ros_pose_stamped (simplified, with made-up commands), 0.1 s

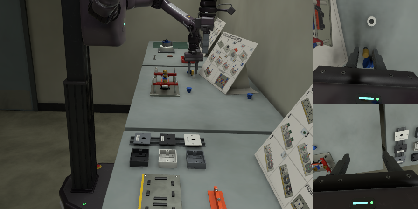R 494 -349 1155, 0 0 -100, -10 -100 0, 79. L 515 339 873, 0 0 -100, -99 -12 0, 31. Base. Camera 334 -1593 1390, -2 93 -36, 100 3 2
right_pose: {position: {x: 0.4942, y: -0.3491, z: 1.1550}, orientation: {x: 0.999, y: -0.049, z: 0.000, w: 0.001}}
right_gripper: {position: 0.0790}
left_pose: {position: {x: 0.5154, y: 0.3387, z: 0.8727}, orientation: {x: 0.747, y: -0.665, z: 0.002, w: 0.001}}
left_gripper: {position: 0.0315}
base: {forward: 0.0000, left: 0.0000, turn_left: 0.000}

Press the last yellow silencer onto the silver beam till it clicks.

right_pose: {position: {x: 0.4941, y: -0.3490, z: 1.1551}, orientation: {x: 0.999, y: -0.049, z: 0.000, w: 0.000}}
left_pose: {position: {x: 0.5144, y: 0.3389, z: 0.8730}, orientation: {x: 0.747, y: -0.665, z: 0.002, w: 0.001}}
left_gripper: {position: 0.0005}
base: {forward: -0.0001, left: -0.0001, turn_left: 0.000}
